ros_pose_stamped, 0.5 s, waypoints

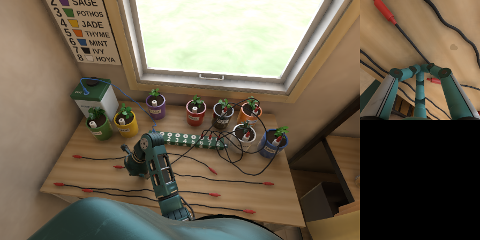R 198 364 18, 0 0 -100, 84 -54 0, 1, tips 0 -8 153, 9 5 153, -7 4 153. Base. Head 41 52. Camera 87 50 764, 47 41 -78, 66 -75 0
pose: {position: {x: 0.1975, y: 0.3642, z: 0.0183}, orientation: {x: 0.877, y: 0.480, z: 0.001, w: 0.001}}
gripper: {position: 0.0012}
thumb: {thumb_x: 0.0000, thumb_y: -0.0078, thumb_z: 0.1529}
index: {index_x: 0.0089, index_y: 0.0052, index_z: 0.1527}
middle: {middle_x: -0.0074, middle_y: 0.0043, middle_z: 0.1534}
base: {forward: 0.0000, left: 0.0000, turn_left: 0.000}
head: {pan: 0.721, tilt: 0.900}

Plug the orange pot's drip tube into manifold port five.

pose: {position: {x: 0.2288, y: 0.3707, z: 0.0170}, orientation: {x: 0.876, y: 0.482, z: 0.002, w: -0.001}}
gripper: {position: 0.0000}
thumb: {thumb_x: 0.0000, thumb_y: -0.0014, thumb_z: 0.1506}
index: {index_x: 0.0019, index_y: 0.0016, index_z: 0.1496}
middle: {middle_x: 0.0006, middle_y: 0.0003, middle_z: 0.1497}
base: {forward: 0.0001, left: 0.0000, turn_left: 0.001}
